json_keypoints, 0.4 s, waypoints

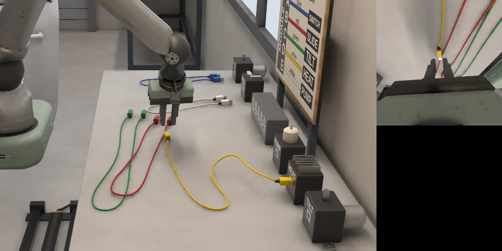R 481 -75 59, -5 32 -95, -99 -14 0, 18. Base. Camera 410 -1505 643, 8 92 -39, 100 -8 3
{"arm": {"points": [486.4, -113.2, 172.7, 499.6, -72.4, 59.0, 462.1, -77.8, 59.0]}, "base": [0.0, 0.0, 0.000]}

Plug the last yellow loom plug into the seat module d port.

{"arm": {"points": [447.3, -118.5, 147.8, 486.1, -72.8, 42.2, 449.9, -78.7, 33.1]}}
